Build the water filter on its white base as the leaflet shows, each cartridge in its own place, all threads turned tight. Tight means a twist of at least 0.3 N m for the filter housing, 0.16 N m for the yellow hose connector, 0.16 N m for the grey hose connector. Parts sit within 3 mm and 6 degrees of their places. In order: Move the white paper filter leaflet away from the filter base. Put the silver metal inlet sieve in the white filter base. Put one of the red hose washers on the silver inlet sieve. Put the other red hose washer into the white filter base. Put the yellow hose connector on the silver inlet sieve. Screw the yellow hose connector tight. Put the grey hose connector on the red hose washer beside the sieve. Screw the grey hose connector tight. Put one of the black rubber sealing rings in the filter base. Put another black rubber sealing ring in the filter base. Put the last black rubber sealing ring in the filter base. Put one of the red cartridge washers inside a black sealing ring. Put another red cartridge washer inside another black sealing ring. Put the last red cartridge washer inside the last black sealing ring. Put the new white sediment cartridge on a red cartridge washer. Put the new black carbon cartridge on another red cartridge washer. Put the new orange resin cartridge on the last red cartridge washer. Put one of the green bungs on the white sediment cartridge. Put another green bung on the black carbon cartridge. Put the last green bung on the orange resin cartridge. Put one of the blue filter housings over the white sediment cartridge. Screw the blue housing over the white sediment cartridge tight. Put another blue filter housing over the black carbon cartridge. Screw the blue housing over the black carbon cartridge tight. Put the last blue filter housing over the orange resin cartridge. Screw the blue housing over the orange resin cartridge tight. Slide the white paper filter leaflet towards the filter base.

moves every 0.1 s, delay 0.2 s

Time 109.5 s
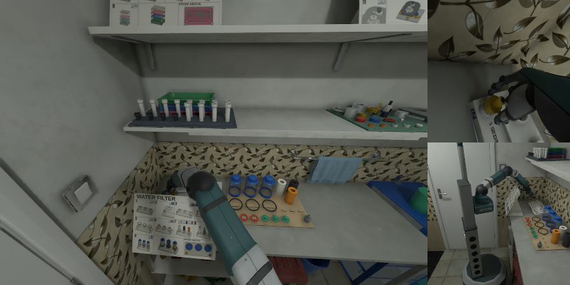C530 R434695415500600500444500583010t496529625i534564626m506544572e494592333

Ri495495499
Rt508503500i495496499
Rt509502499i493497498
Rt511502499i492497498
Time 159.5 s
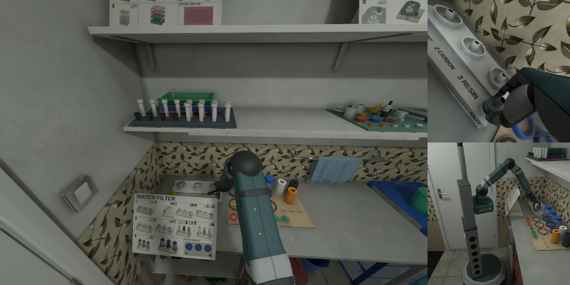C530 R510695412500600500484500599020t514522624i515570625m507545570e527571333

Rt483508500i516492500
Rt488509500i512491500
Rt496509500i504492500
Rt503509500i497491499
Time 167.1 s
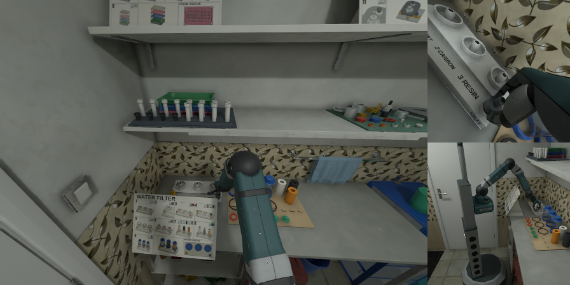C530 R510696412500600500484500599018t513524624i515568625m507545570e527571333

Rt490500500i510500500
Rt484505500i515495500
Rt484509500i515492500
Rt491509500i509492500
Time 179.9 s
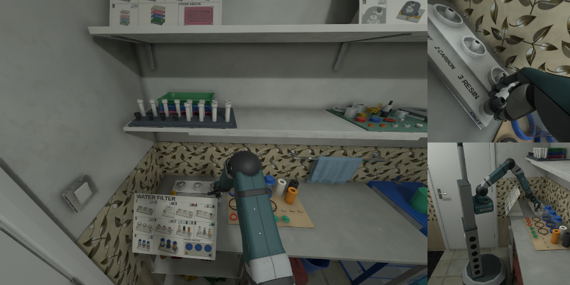C530 R510696412500600500484500599005t499533624i531561625m507545570e527571334

Rt512503499i492496498
Rt512504499i492495498
Rt511506498i493494498
Rt510507498i495493498
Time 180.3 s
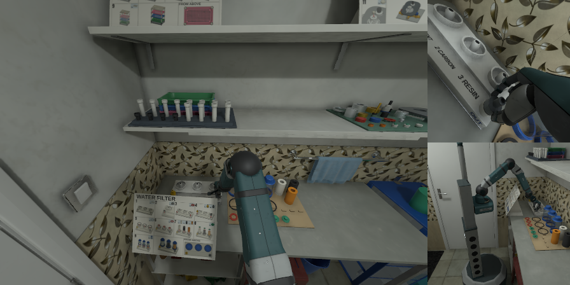C530 R510696412500600500484500599014t505527624i523566626m507545570e527572334

Rt505499500i497501500
Rt503497500i499504500
Rt501496500i500505500
R500500500t496497500i504503500
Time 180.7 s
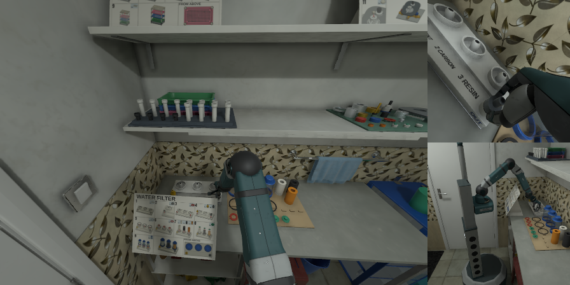C530 R510696412500600500484500599018t514524624i515568625m507545570e527572334

Rt488501500i511499500
Rt483506500i516494500
Rt484509500i514492500
Rt492509500i507492500
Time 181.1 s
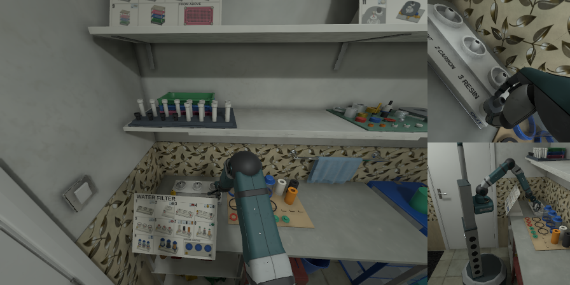C530 R510696412500600500484500599023t510520624i520572626m507545570e527572334

Rt501509500i499491499
Rt507510499i495491498
Rt508506500
Rt507504500i495495499
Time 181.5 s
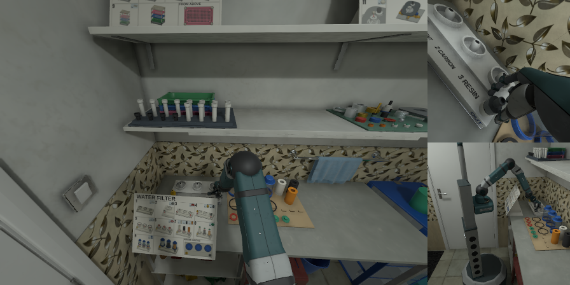C530 R510696412500600500484500599008t496530625i533562625m507545570e527572334

Rt508503500i495496499
Rt509503499i494496498
Rt510503499i493497498
Rt511503499i492497498
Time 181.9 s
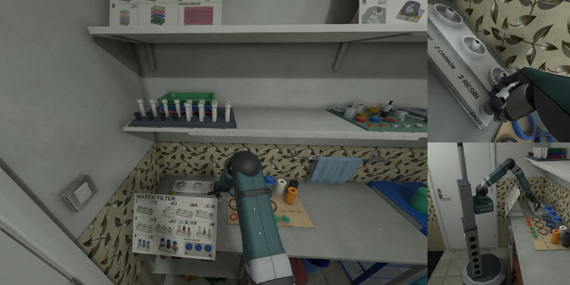C530 R510696412500600500484500599008t499531624i530562626m507545570e527572334

Rt512504499i492496498
Rt512506498i493495498
Rt511507498i495494498
Rt506500500i496501500
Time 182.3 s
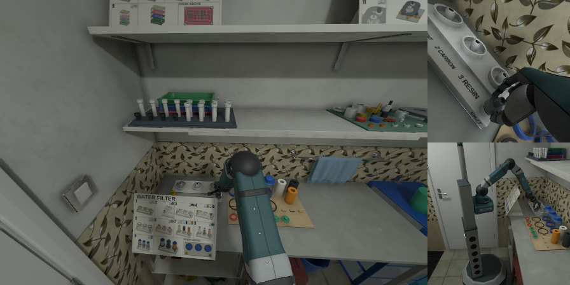C530 R510696412500600500484500599015t506526624i521567625m507545570e527572334

Rt504498500i498503500
Rt502496500i499505500
Rt499497500i502504500
Rt491499500i508501500
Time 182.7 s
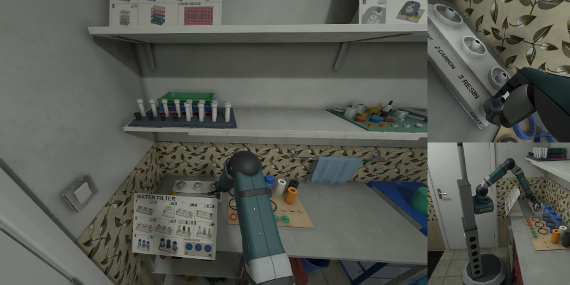C530 R510696412500600500484500599019t514523624i515570625m507545570e527572334

Rt485504500i515496500
Rt483508500i516492500
Rt489509500i510491500
Rt498509499i502491499
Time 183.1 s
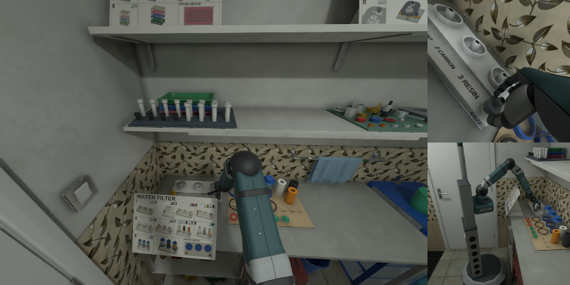C530 R510696412500600500484500599022t506521624i524572625m507545570e527572334

Rt505510500i496491499
Rt507509499i494491498
Rt507505500i495495499
Rt507504500
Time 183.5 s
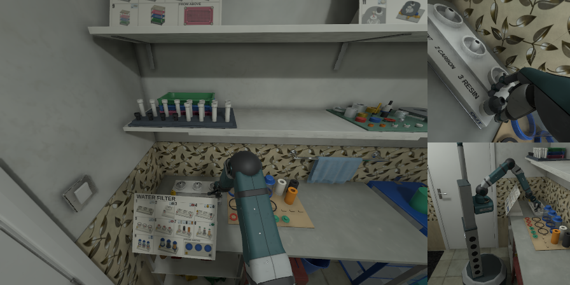C530 R510696412500600500484500599006t497532624i532561625m507545570e527572334

Rt509503500i495496498
Rt510503499i494497498
Rt511503499i492497498
Rt512504499i492496498
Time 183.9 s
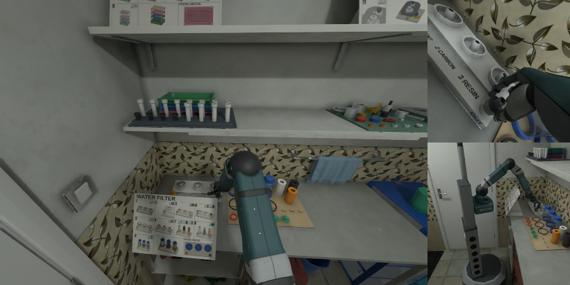C530 R510696412500600500484500599008t499531624i530562626m507545570e527572334

Rt512505498i492495498
Rt512507498i494494498
Ri495493498
Rt505499500i497502500
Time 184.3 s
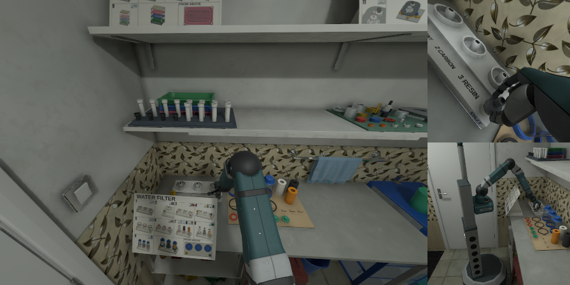C530 R510696412500600500484500599016t507525624i520567625m507545570e527572334

Rt503496500i499505500
R500500500
Rt495498500i506502500
Rt487502500i512498500
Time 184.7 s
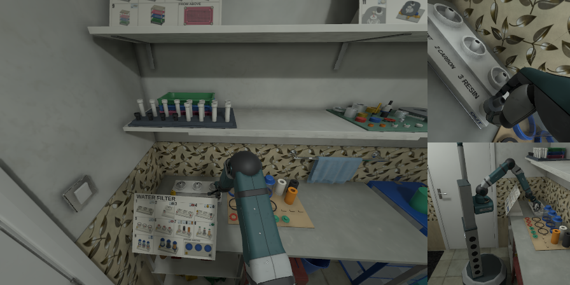C530 R510696412500600500484500599020t514522624i515570625m507545570e527572334

Rt483507500i517493500
Rt486509500i514492500
Rt494509500i505492500
Rt503509500i498492499
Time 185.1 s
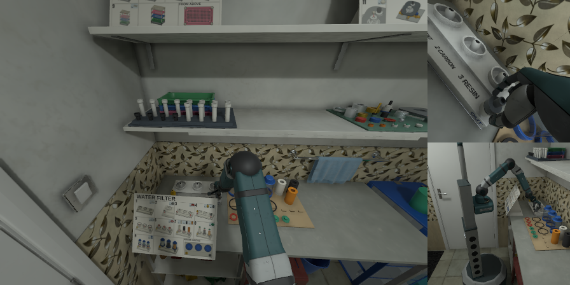C530 R510696412500600500484500599020t502523624i528570625m507545570e527572334

Rt507510499i494491498
Rt508506500
Rt507504500i495495499
Rt508503500i495496499
